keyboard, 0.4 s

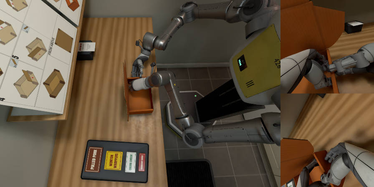R 2 738 385, -1 23 -97, -53 83 20, 48, tips 13 19 134, 25 83 136, 6 84 136, -11 83 132. L 2 779 354, -2 93 37, 96 -8 26, 30, tips 15 -28 134, 25 -74 135, 6 -74 135, -11 -74 131. Base. Camera 814, 3 94 34, 100 -3 0

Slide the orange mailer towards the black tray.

R> w1 index 0 -1 0 L> x1 index 0 1 -1 B 2 4 0.0
